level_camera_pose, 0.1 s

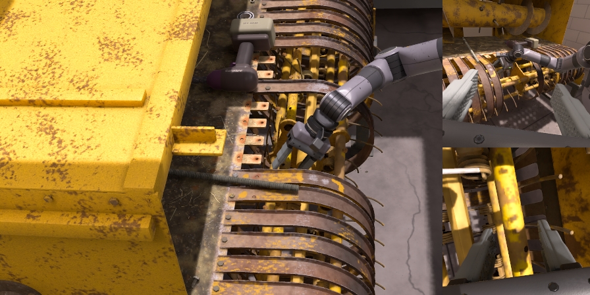R 6 1353 1205, -62 75 -25, -79 -61 12, 54. L 519 1066 846, -71 7 70, 71 8 70, 94. Camera 2151, -9 72 69, 99 12 0
R502838551438575475421439512054 L630766462429507570571508570094

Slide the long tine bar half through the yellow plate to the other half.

R498843550439575474421439511014
